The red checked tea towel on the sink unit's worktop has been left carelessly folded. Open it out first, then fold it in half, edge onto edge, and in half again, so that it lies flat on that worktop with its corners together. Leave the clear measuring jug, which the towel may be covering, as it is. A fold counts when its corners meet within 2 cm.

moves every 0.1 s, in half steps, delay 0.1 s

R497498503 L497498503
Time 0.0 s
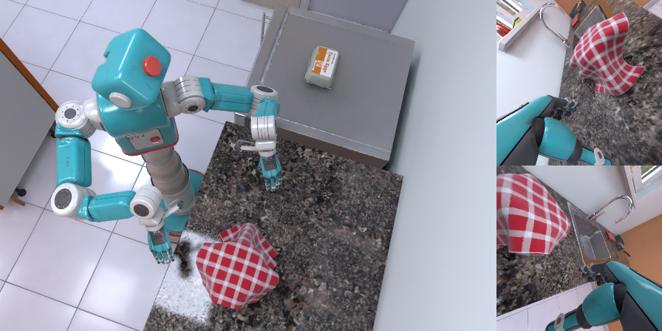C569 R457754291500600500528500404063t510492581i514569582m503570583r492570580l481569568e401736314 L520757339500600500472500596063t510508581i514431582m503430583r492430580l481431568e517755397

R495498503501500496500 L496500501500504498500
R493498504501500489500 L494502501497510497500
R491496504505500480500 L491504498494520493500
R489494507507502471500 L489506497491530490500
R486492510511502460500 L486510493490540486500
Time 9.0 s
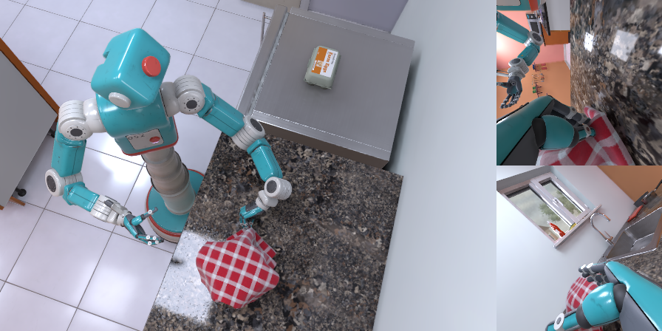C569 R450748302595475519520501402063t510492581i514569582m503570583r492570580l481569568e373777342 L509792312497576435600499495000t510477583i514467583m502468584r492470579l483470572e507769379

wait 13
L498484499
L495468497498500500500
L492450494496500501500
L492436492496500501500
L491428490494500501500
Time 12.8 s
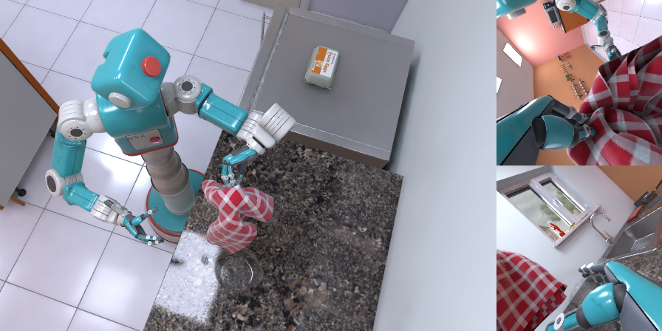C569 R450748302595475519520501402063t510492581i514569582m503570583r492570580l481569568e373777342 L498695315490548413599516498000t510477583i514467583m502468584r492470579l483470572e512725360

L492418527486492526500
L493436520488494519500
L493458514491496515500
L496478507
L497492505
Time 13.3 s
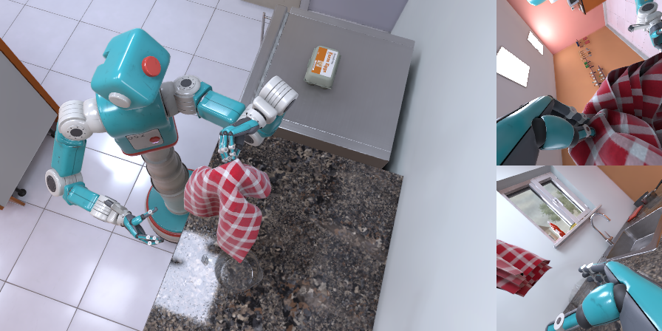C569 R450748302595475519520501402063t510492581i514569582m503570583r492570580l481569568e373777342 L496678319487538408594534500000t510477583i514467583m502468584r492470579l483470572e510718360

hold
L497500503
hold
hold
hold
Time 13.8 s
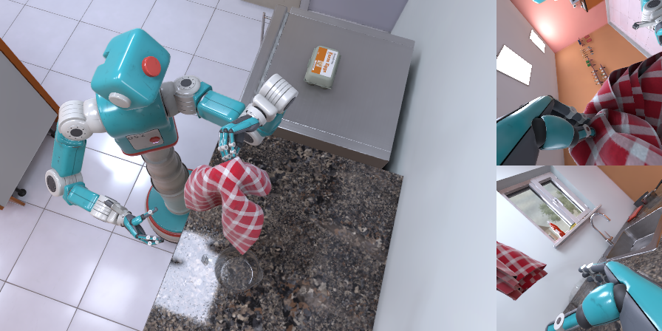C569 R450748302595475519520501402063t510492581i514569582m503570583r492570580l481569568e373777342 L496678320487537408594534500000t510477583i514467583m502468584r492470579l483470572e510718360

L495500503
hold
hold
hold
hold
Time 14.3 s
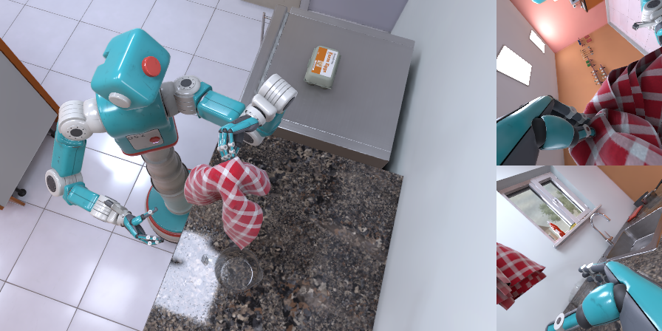C569 R450748302595475519520501402063t510492581i514569582m503570583r492570580l481569568e373777342 L496678320487537408594534500000t510477583i514467583m502468584r492470579l483470572e510718360

E496498
E476487
E445471
E413454
E391443
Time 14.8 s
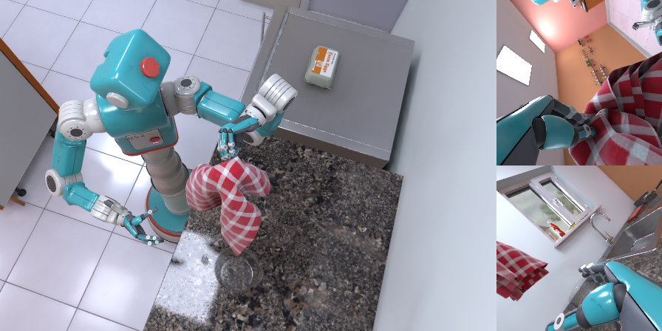C569 R450748302595475519520501402063t510492581i514569582m503570583r492570580l481569568e373777342 L496678320487537408594534500000t510477583i514467583m502468584r492470579l483470572e510718360

E388440
E404449
E436466
hold
hold
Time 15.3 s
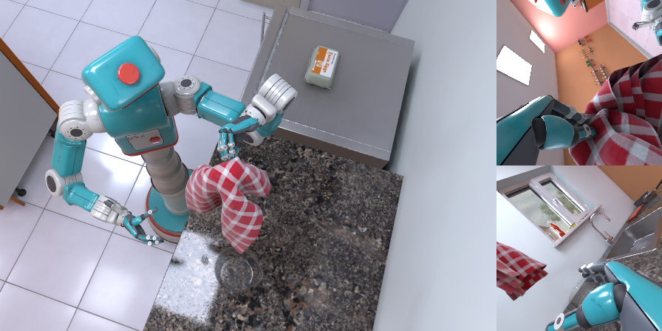C569 R450748302595475519520501402063t510492581i514569582m503570583r492570580l481569568e373777342 L496678320487537408594534500000t510477583i514467583m502468584r492470579l483470572e510718360

hold
hold
hold
hold
hold
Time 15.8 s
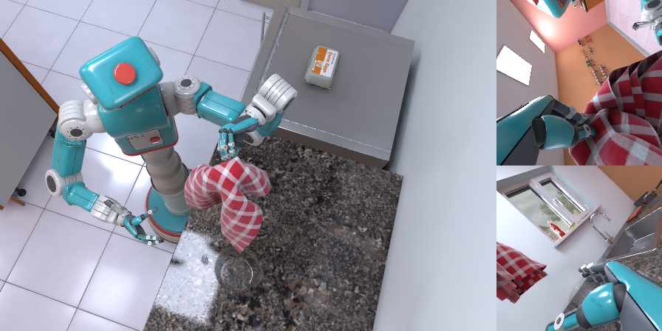C569 R450748302595475519520501402063t510492581i514569582m503570583r492570580l481569568e373777342 L496678320487537408594534500000t510477583i514467583m502468584r492470579l483470572e510718360

hold
hold
hold
hold
hold
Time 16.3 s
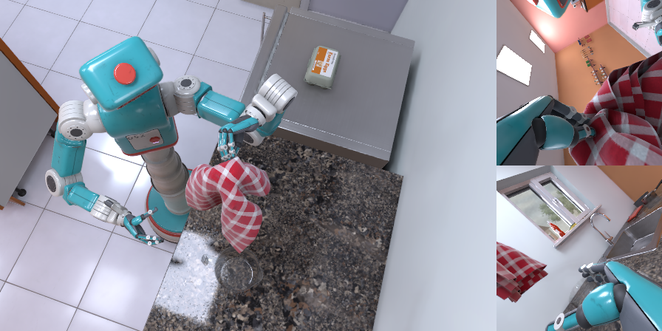C569 R450748302595475519520501402063t510492581i514569582m503570583r492570580l481569568e373777342 L496678320487537408594534500000t510477583i514467583m502468584r492470579l483470572e510718360

hold
hold
hold
hold
R498496503507498498500t500504501i500497501m500495500r500495500l500497502
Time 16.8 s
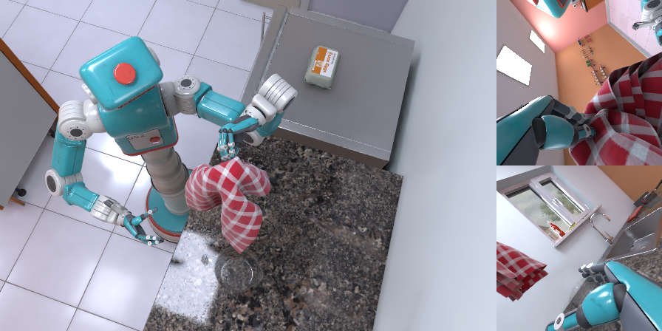C569 R450748302595475519520501402063t510492581i514569582m503570583r492570580l481569568e373777342 L496678320487537408594534500000t510477583i514467583m502468584r492470579l483470572e510718360

R498494506513496493500t500512501i500488501m500488500r500488500l500491504
R499492507524494489500m500488500r500488500l500491504
R500490510532490485500t500511500i500490500m500488500r500488500l500490503
R500488513542486479500t500507499i500493499m500495500r500495500l500493501
R500486516550484475500t500503500i500498500m500495500r500496500
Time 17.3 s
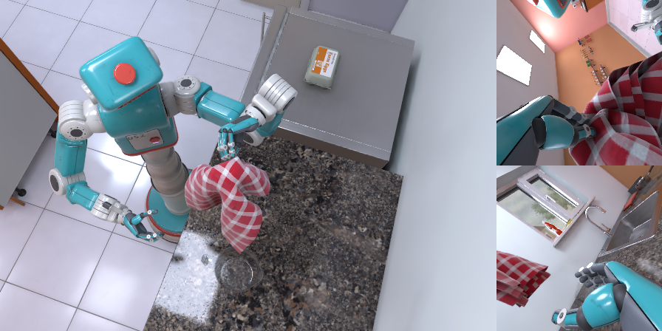C569 R450746303591463519527518405041t510505582i514557583m503556583r492556580l481558572e376780344 L496678320487537408594534500000t510477583i514467583m502468584r492470579l483470572e510718360

R500486516554482476500t500503500i500497500m500498500
R500484516555482475500t500510499i500497500m500496500
R500484516554482474500t500501500i500500499m500499500
R500484516554482474500t501513498i500493499m500496499
R502482517553482475500t500496500i500501500m500501500
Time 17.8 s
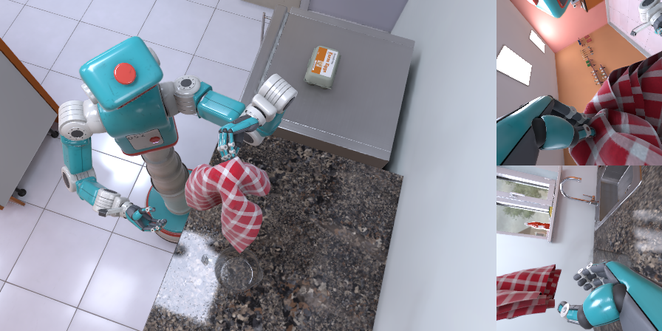C569 R451741307577437508549551429030t510512582i514553583m503552583r492554580l481555572e383784349 L496678320487537408594534500000t510477583i514467583m502468584r492470579l483470572e510718360

R504482518554482476500
R505480517555482475500e529506508
R505478517555482475500i500501500e517500495
R506478518554480474500e510496487
R509476517554480474500e511496486
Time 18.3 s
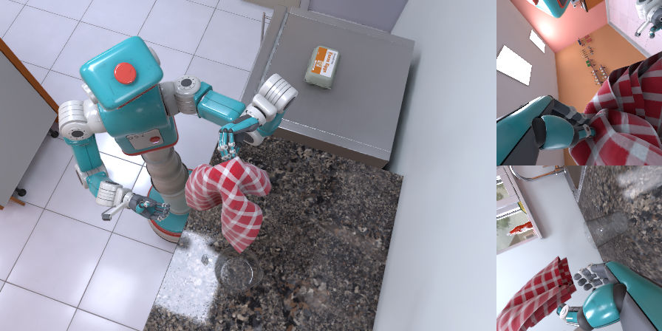C569 R452736310562423484570563468033t510509582i514553583m503553583r492554580l481555572e390786350 L496678320487537408594534500000t510477583i514467583m502468584r492470579l483470572e510718360

R512474520555480475500e518496486
R515472520554480476500e524494486
R518470519554480476500e531494483
R520468520555478475500e536492483
R520468520555478475500e549494490
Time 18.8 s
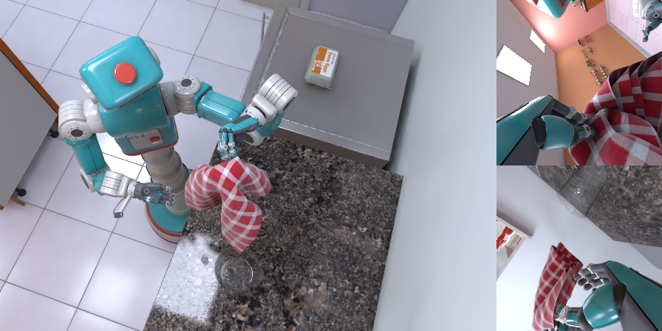C569 R456729314550425456585551511034t510509582i514553583m503553583r492554580l481555572e397785347 L496678320487537408594534500000t510477583i514467583m502468584r492470579l483470572e510718360

R521468519553480475500e555492498
R519470518546482480500e548490494
R516474515539484482500e531488489
R509482512528488487500e520490490
R504488508519494492500e513494493
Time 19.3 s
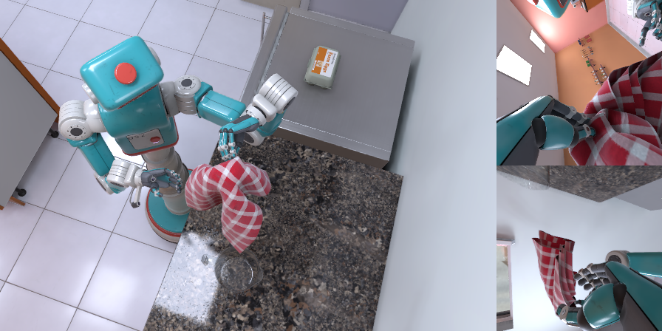C569 R462722317546439435588523541034t510509582i514553583m503553583r492554580l481555572e407782346 L496678320487537408594534500000t510477583i514467583m502468584r492470579l483470572e510718360

R501494506509496495500
hold
R497498500500500500500
hold
hold
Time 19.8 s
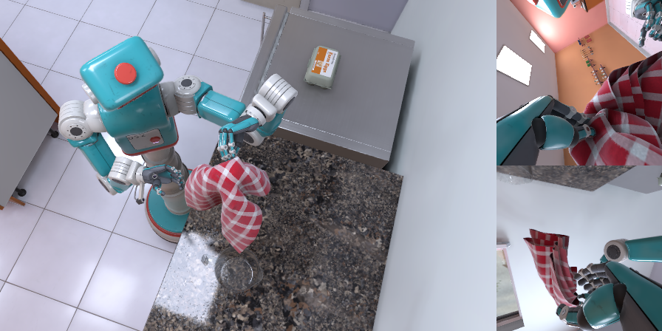C569 R462722317546442432588518544034t510509582i514553583m503553583r492554580l481555572e408782346 L496678320487537408594534500000t510477583i514467583m502468584r492470579l483470572e510718360

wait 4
R502496494
R508492483e500486474
R514488475e494480462
R517488472e492476458
R518492471e492476461
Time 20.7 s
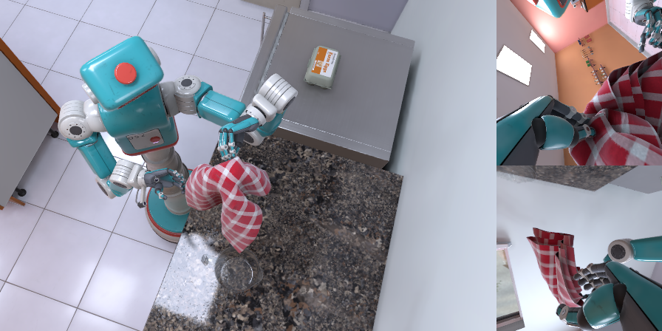C569 R465720313546442432588518544034t510509582i514553583m503553583r492554580l481555572e407779339 L496678320487537408594534500000t510477583i514467583m502468584r492470579l483470572e510718360

R518496471e496480469
R515498474
R514500478
R507502488
hold
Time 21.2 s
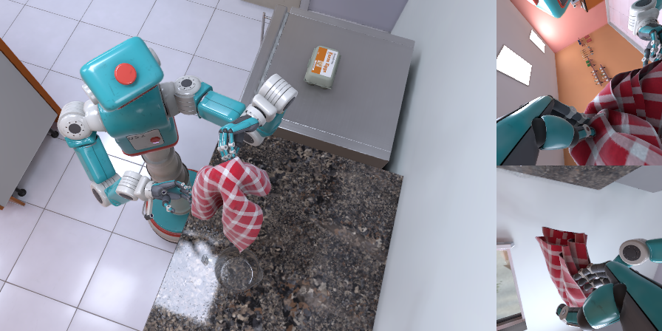C569 R470719306546442432588518544034t510509582i514553583m503553583r492554580l481555572e407775335 L496678320487537408594534500000t510477583i514467583m502468584r492470579l483470572e510718360

hold
hold
hold
hold
hold
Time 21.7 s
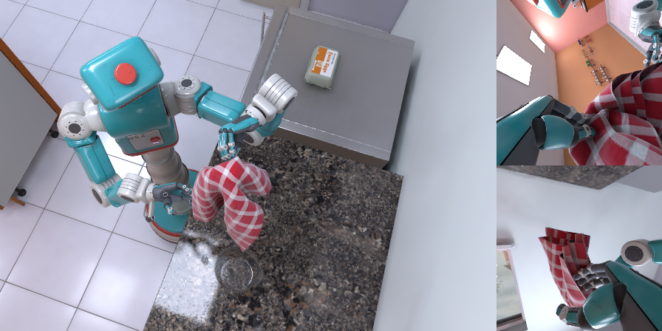C569 R470720306546442432588518544034t510509582i514553583m503553583r492554580l481555572e407775335 L496678320487537408594534500000t510477583i514467583m502468584r492470579l483470572e510718360

hold
hold
hold
hold
hold
